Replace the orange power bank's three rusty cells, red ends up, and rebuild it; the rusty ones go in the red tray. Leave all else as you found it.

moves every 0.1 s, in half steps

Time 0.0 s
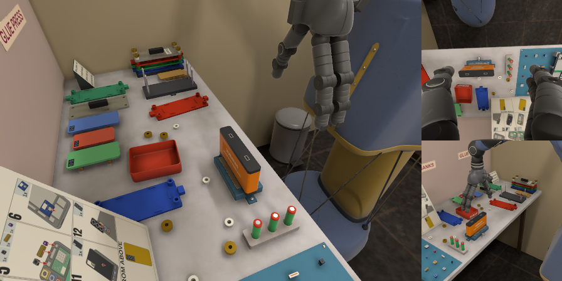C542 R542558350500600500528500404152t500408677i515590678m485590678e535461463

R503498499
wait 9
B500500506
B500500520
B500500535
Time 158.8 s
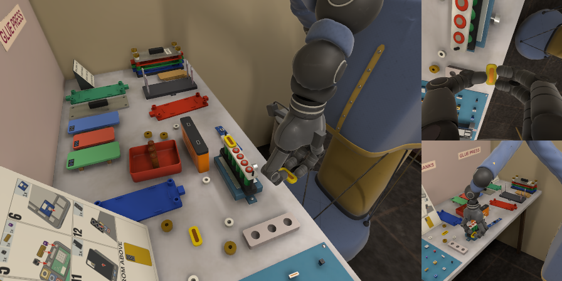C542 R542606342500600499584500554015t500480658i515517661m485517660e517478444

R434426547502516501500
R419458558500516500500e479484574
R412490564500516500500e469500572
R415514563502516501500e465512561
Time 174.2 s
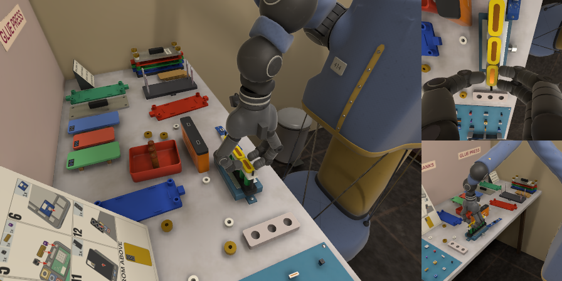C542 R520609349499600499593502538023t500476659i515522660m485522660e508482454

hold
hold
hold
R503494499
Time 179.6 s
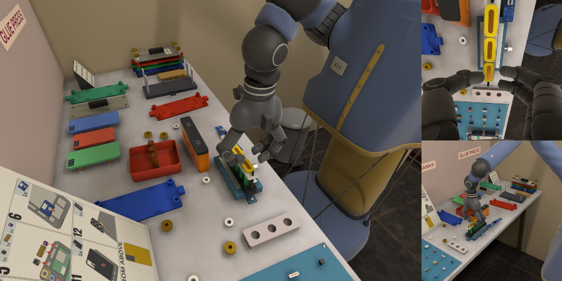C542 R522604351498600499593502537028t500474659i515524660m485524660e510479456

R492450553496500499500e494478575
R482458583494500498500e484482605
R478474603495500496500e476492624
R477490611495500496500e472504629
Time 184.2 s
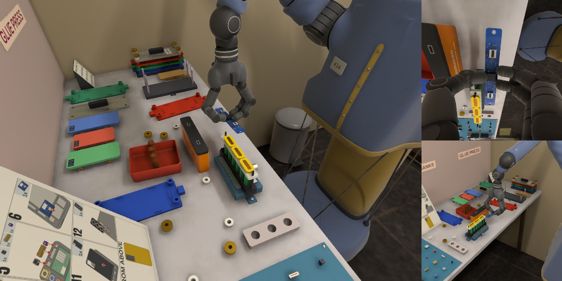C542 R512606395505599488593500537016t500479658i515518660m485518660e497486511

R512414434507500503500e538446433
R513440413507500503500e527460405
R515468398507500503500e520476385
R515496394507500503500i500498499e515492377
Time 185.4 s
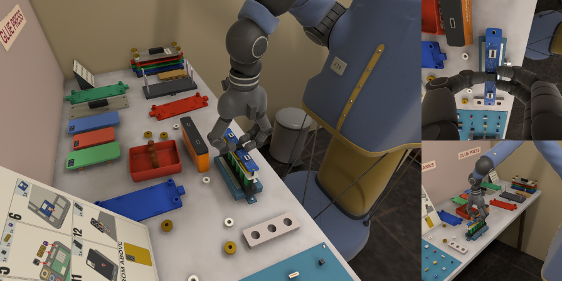C542 R516605360500600500593500537016t500479658i515518660m485518660e507479465

hold
R503502499
R502508501
R502510501
R503508499
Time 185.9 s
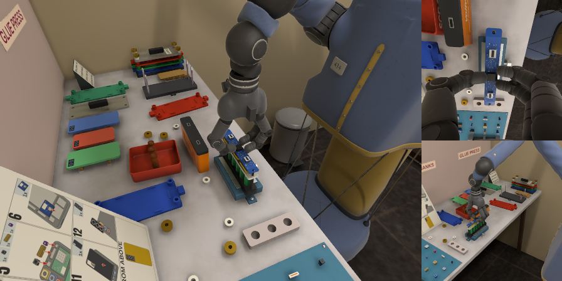C542 R516606361500600500593500537016t500479658i515518660m485518660e506480465

hold
hold
hold
R503502499
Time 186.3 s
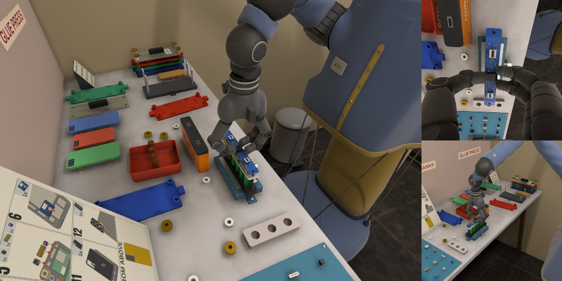C542 R516607361500600500593500537016t500479658i515518660m485518660e506480465

R503506499
R503508499
R503508499
hold
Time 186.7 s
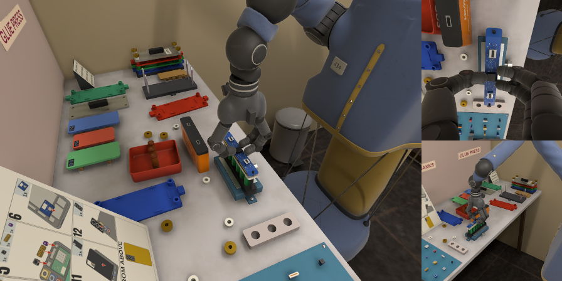C542 R516608360500600500593501537016t500479658i515518660m485518660e505481464

hold
R503502499m500499500
R503500499t500501500i500499500
R503498499t500499500i500501500m500501500
Rt500497500i500502500m500502500
Rt500496500i500504500m500504500
Rt500495500i500505500m500505500
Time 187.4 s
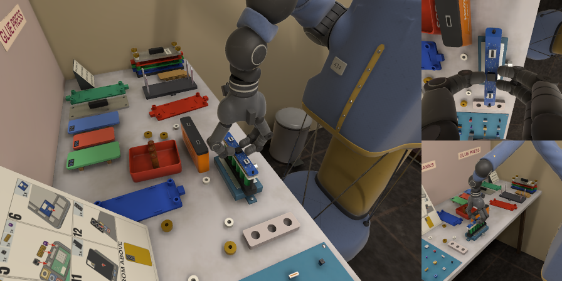C542 R516608360500600500593500537021t500477658i515520660m485520660e505481464

Ri500505500m500505500
hold
hold
hold
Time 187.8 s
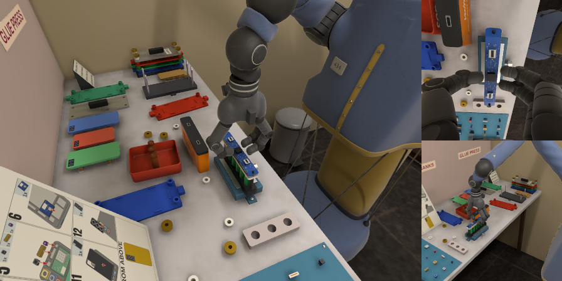C542 R516608360500600500593500537029t500473658i515525660m485525660e505481464

R503488499t500497500i500504500m500504500
R502474501t500495500i500506500m500506500
R496454505e516478515
R487444512e518474525
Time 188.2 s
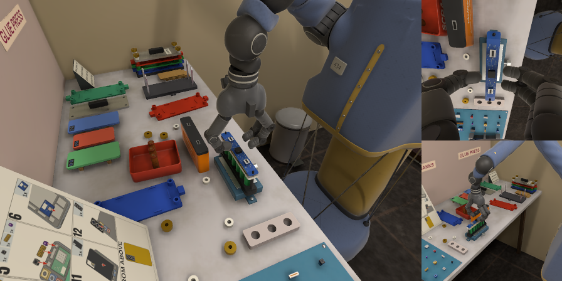C542 R515602361500600500593500537039t500469658i515530660m485530660e507479466

R465448529e509478542
R442464548e495488554
R424478560e488496562
R418492564e486504561
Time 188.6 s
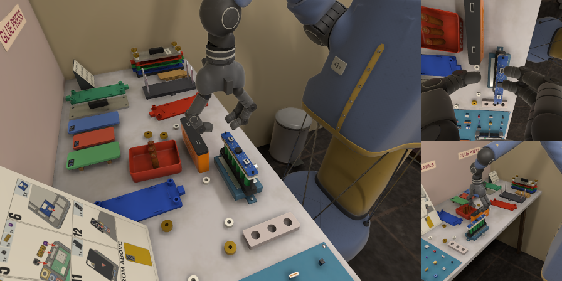C542 R502595371500600500593500537040t500468658i515531660m485531660e507475477

R418508564e482512555
R424520560e479516548
R439536549e474524533
R458548535e474528517
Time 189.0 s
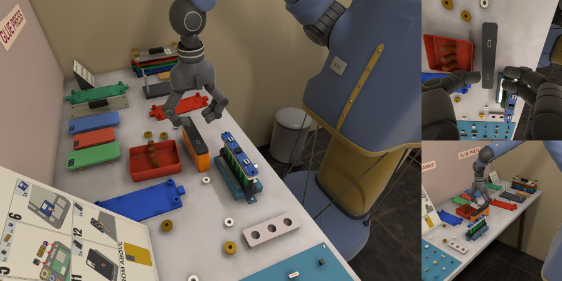C542 R487601383500600500593500537040t500468658i515531660m485531660e503478488

R481546516e479526504
R494530504e486518499
R504514501
hold
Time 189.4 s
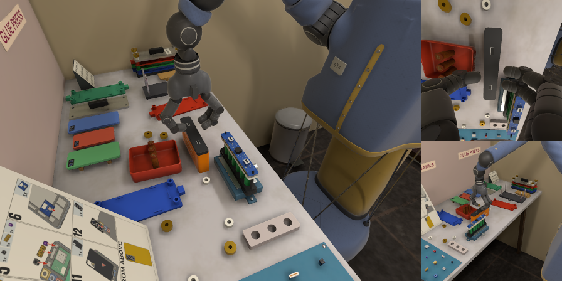C542 R486607385500600500593500537040t500468658i515531660m485531660e501481489

R503498499500500500500
hold
hold
hold
R503506499
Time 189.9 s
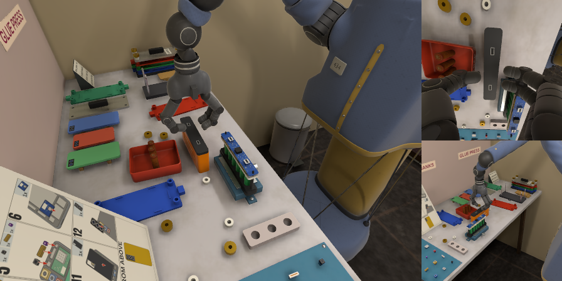C542 R485607384500600500593500537040t500468658i515531660m485531660e500482489

R503516499
R502528501
R503534499
R503538499
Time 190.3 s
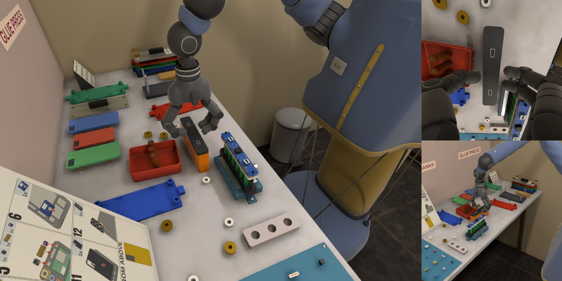C542 R485612385500600500593500537040t500468658i515531660m485531660e498485488

R503536499
R503528499e488516491
R503520499
R503510499
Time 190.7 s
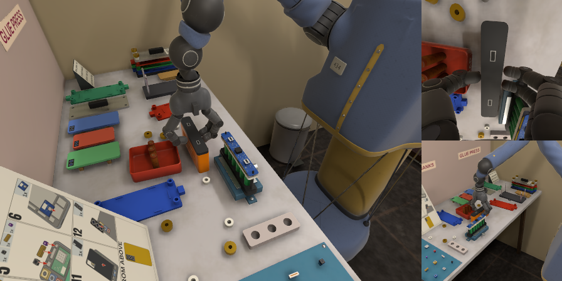C542 R485619384500600500593500537040t500468658i515531660m485531660e496488486

hold
hold
hold
Rt500506500i500495500m500495500
hold
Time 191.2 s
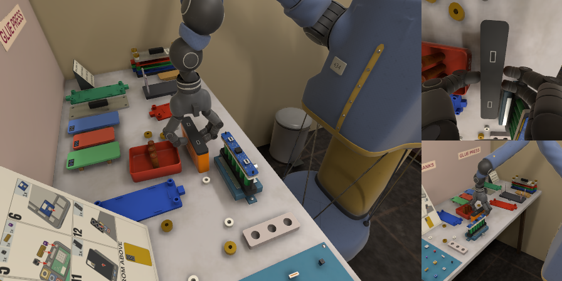C542 R485620384500600500593500537037t500470658i515530660m485530660e495488486

Ri500495500m500495500
Rt500498500i500495500m500495500
Rt500503498i500496498m500496498
Rt500511495i500491496m500491496
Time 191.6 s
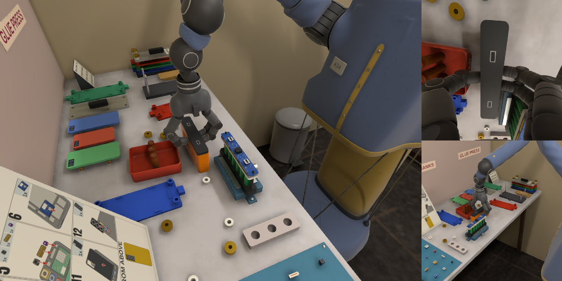C542 R485620384500600500593500537031t500471658i515525660m485525660e495488486

Rt500517491i500488494m500488494
hold
Rt500516493i500486495m500486495
Rt500516493
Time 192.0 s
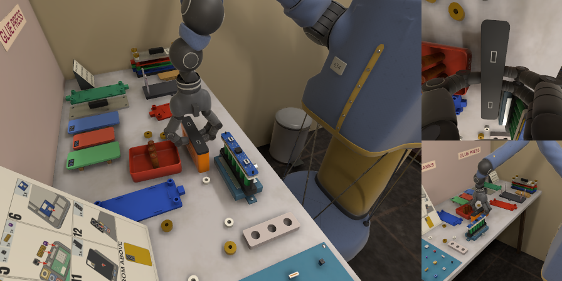C542 R485620384500600500593500537028t500474657i515525659m485525659e495488486

hold
Ri500486494m500486494
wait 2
R503494499
R503490499
R503478499
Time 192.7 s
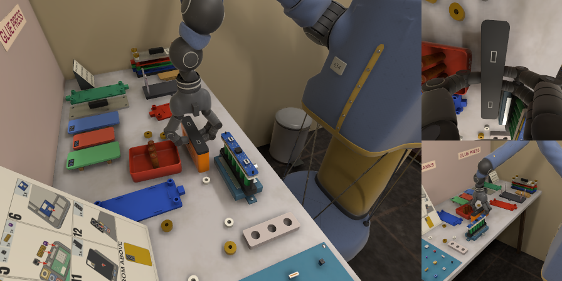C542 R485619384500600500593500537028t500474657i515524660m485525660e496488486

R503464499
R503444499
R503422499e528464511
R503402497e538454513
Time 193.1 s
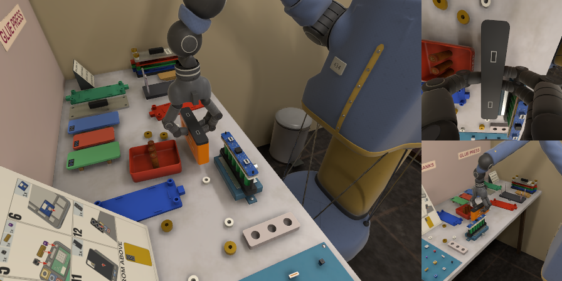C542 R485609384500600500593500537028t500474657i515524660m485525660e499483489

R506394496e541452510
R520400487e539456500
R541414469e535462482
R561438451e531472465
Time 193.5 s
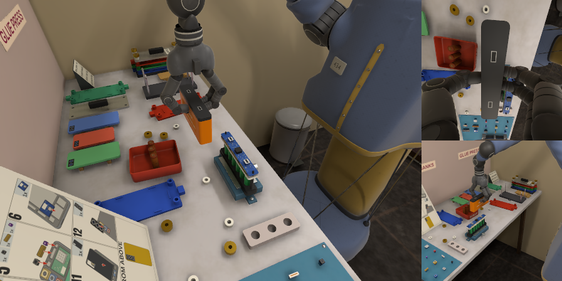C542 R489589382500600499593500537028t500474657i515524660m485525660e508473489

R577462438e524484451
R585482433e516492444
R590496432e509498439
R581510438e504506441
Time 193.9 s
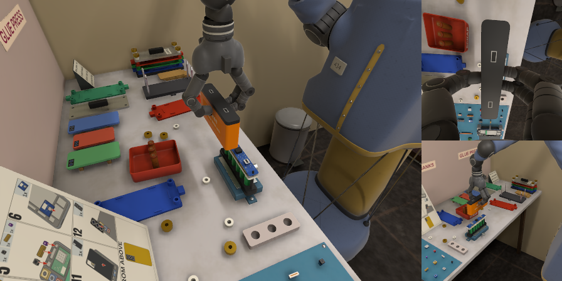C542 R506584369499600500593500537028t500474657i515524660m485525660e513470478

R569522446e500514446
R549526464
R529526481
R511520494
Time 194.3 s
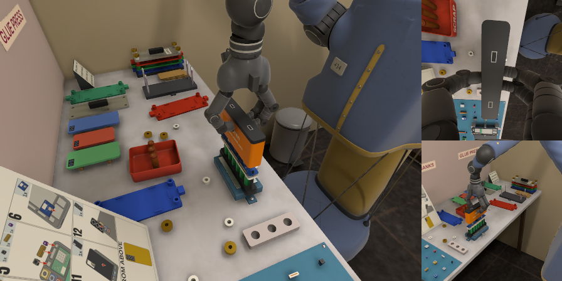C542 R516589361500600500593500537028t500474657i515524660m485525660e513472469

hold
hold
hold
hold
hold
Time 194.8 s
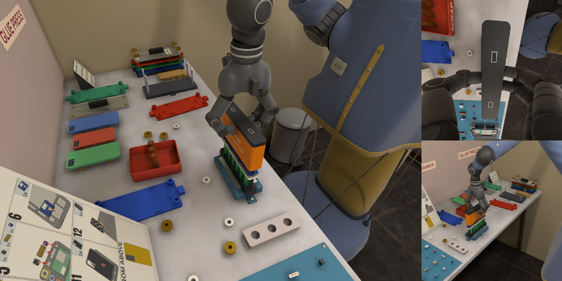C542 R516591361500600500593500537028t500474657i515524660m485525660e512473469

R500506500501500498500
R500516500
R500520500501500498500
R501520498
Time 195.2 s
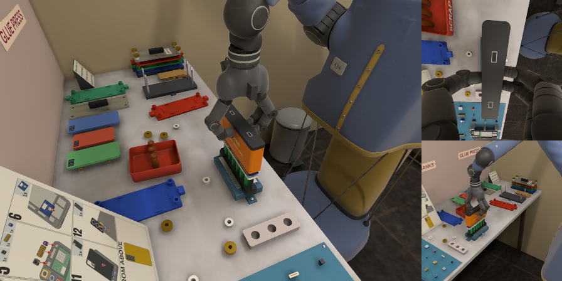C542 R516594361501600500593499537028t500474657i515524660m485525660e510475468

R503518499
R503516499
R503516499
R503514499
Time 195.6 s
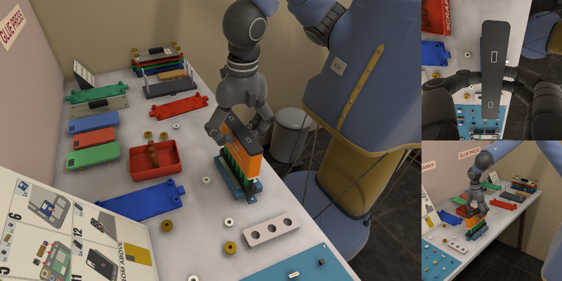C542 R516598361501600500593499537028t500474657i515524660m485525660e508477467

R503508499
hold
hold
R504508500
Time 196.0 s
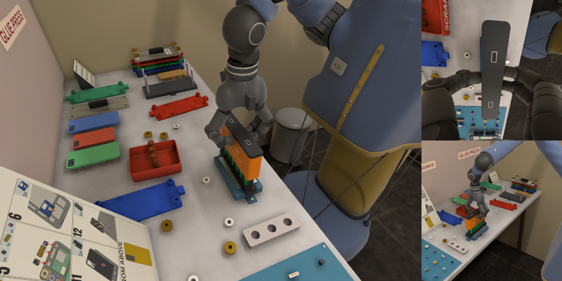C542 R516599361501600500593499537028t500474657i515524660m485525660e508478467

R503520499e493508491
R503534499
R503540499
R504538500
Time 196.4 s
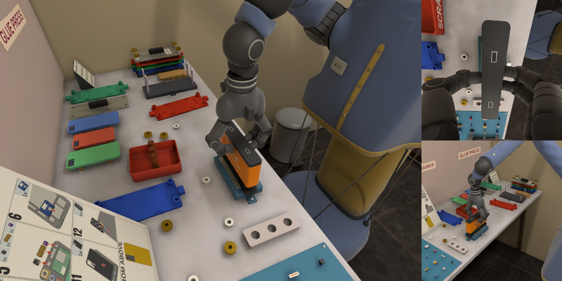C542 R516607361501600501593499537028t500474657i515524660m485525660e506480465

R503524499
R503516499
R503514499
R503514499
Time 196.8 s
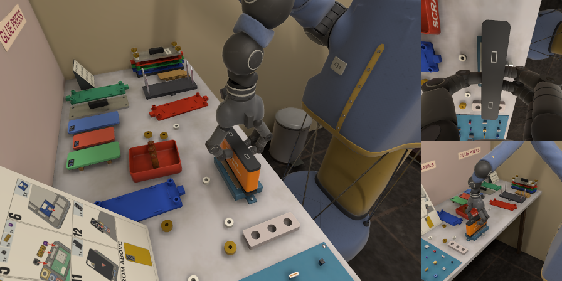C542 R516610361501600500593499537027t500474657i515524659m485524659e504483464

R503514499
R503514499
hold
hold
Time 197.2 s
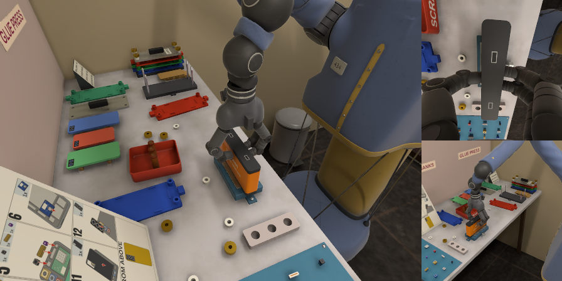C542 R516612360501600500593499537027t500474657i515524659m485524659e503484463

hold
R502504501t500508497i500492497m500493497
R502500501t500501500i500499500m500499500
Rt500498500i500501500m500501500
Rt500497500i500502500m500502500
Rt500496500i500503500m500503500
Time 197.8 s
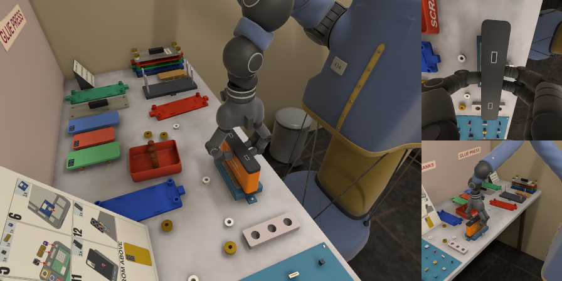C542 R516612361501600500593499537033t500471657i515527660m485527660e503484464

Ri500503500m500503500
R503490499
R503478499i500502500m500502500
R503462499499500502500t500499501e517478507
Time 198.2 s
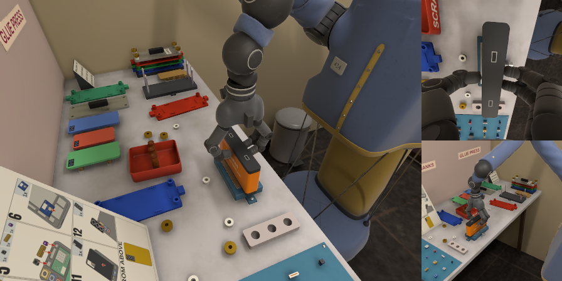C542 R516609361501600500593499537038t500469657i515530660m485530660e504483464

R503448497
R503440497
R503444499
R503456499
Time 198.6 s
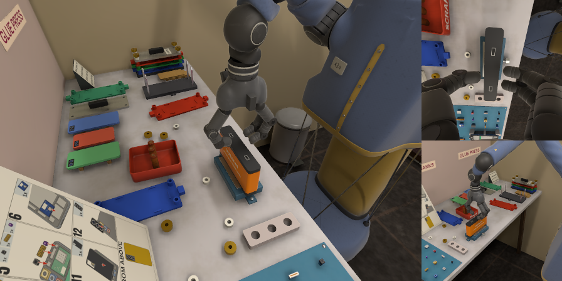C542 R516598360501600500593500537039t500468658i515530660m485530660e508477467

R503472499
R503486499501500503500
hold
hold
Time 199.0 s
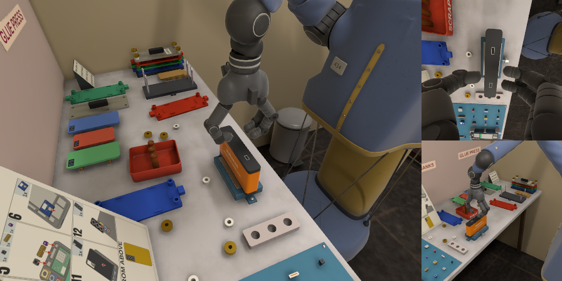C542 R516596360500600500593500537039t500468658i515530660m485530660e510475467

R503498499
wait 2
Rt500516504i500489504m500489504
Rt500516506
Rt500517504i500489504m500489504
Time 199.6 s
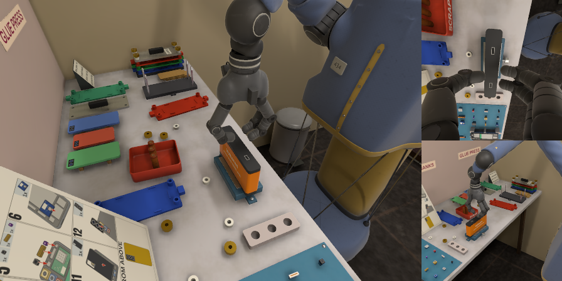C542 R516596360500600500593500537021t500479662i515523663m485523663e510475467

Rt500516501i500489503m500489503
Rt500511501i500489503m500489503
Rt500506501i500489502m500489502
Rt500501503i500491503m500491503
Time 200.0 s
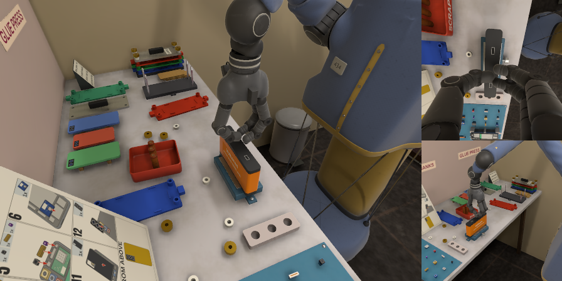C542 R516596360500600500593500537000t500494665i515511667m485511667e510475467

Rt500499503i500496504m500496504
Rt500499503i500500505m500500505
Rt500499502i500504505m500504505
Rt500499502i500506506m500506506
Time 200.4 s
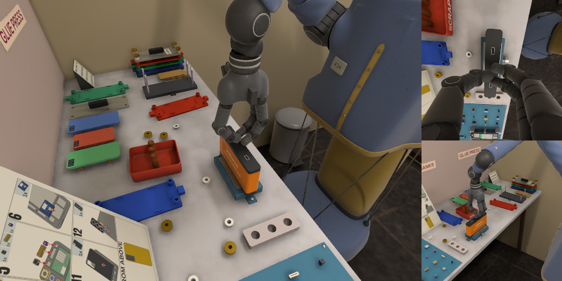C542 R516596360500600500593500537000t500492669i515509673m485509673e510475467

Rt500496504i500505505m500505505
Rt500492507
R503504499
R503512499t500496503
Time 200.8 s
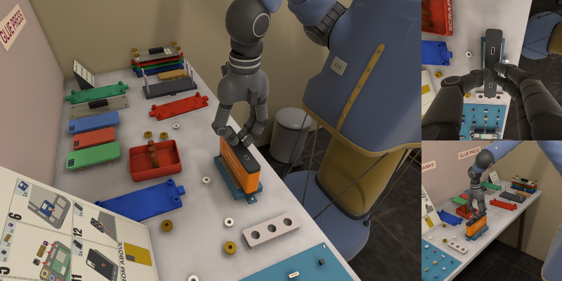C542 R516596360500600500593500537007t500485676i515514678m485514678e510475467

R503516499
R503514497
R503514499i500501500
R501520498500500500500m500502500
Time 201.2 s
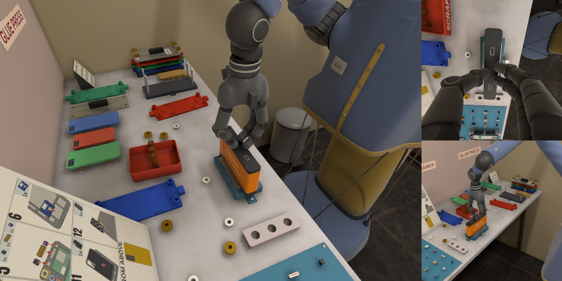C542 R516598361500600500593500538007t500483677i515513677m485513677e509476467

R501524498i500503501m500503501
R501528498t500502499i500505502m500504502
Ri500505504m500505504
R501526496t500502499i500505505m500505505
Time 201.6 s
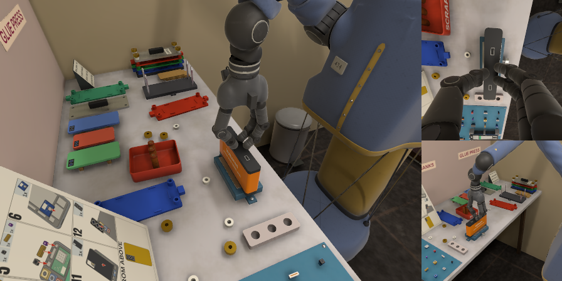C542 R516598361500600500593500538007t500484677i515514677m485514677e508477466

hold
Rt500501500i500501502m500501502
Ri500503502m500503502
R501532498t500502500i500505502m500504502e493512495
R499536497t500503499i500506503m500506503e491512494
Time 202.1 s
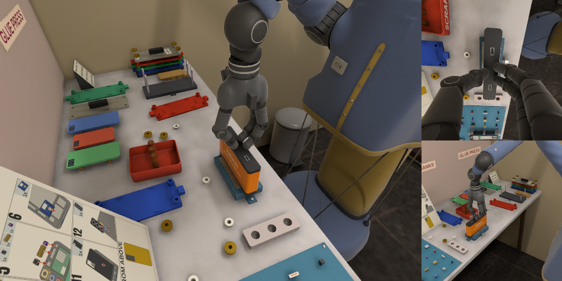C542 R516598361501600500593499538007t500483677i515513677m485513677e508477466

Rt500504499i500507504m500507504
Ri500507505m500507505
hold
hold
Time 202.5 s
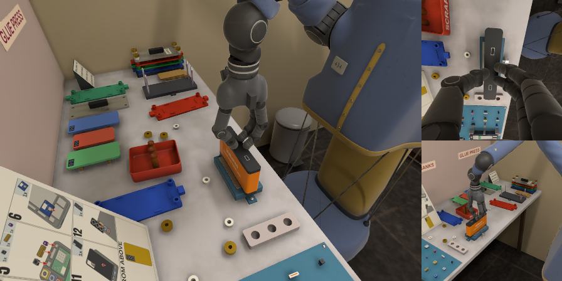C542 R516598361501600500593499538007t500484677i515514677m485514677e509477466

R503524497t500500499i500500501m500500501
R503506497t500500499i500500499m500500499
R501474496t500499500i500502500m500502500
R503438499t500497501i500503501m500503501
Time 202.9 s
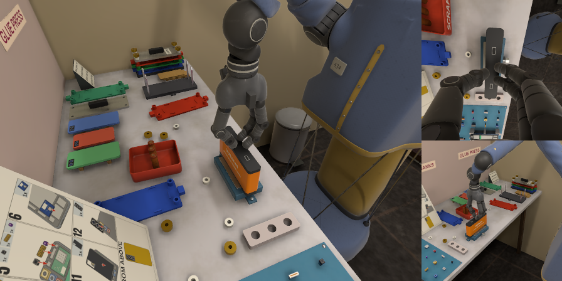C542 R515596360501600501593499538009t500484676i515515677m485515677e509476466

R506410500t500480503i500520503m500520503e533456524
R507408503t500466502i500534503m500534503e537458519
R504432500t500466500i500534501m500534501e528470511
R501458498t500476498i500525499m500525499
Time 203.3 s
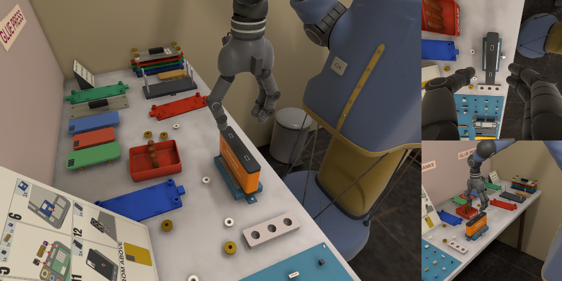C542 R516579360500600500593500538076t500449678i515548680m485548680e517468471

R499480497t500487498i500515498m500515498
Rt500493499
Rt500496499i500505499m500505499
hold
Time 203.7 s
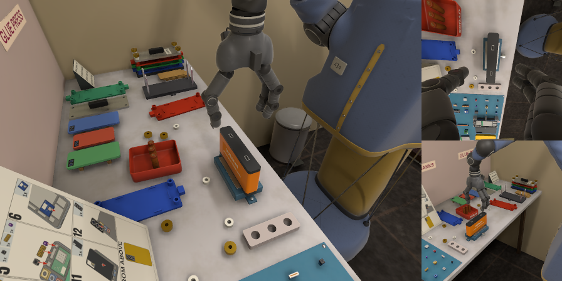C542 R516578360500600500593500537098t500439677i515559678m485559678e518467471

hold
Rt500499500
hold
hold
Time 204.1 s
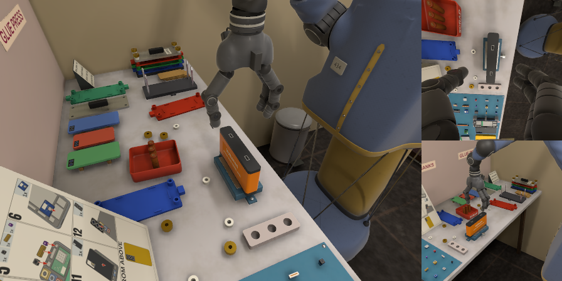C542 R516578360500600500593500537099t500438677i515560678m485560678e518467471

hold
hold
hold
hold
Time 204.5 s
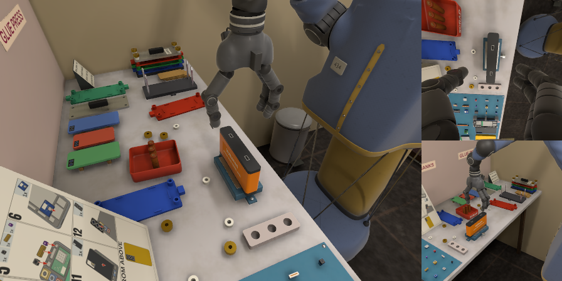C542 R516578360500600500593500537099t500438677i515560678m485560678e518467471

done
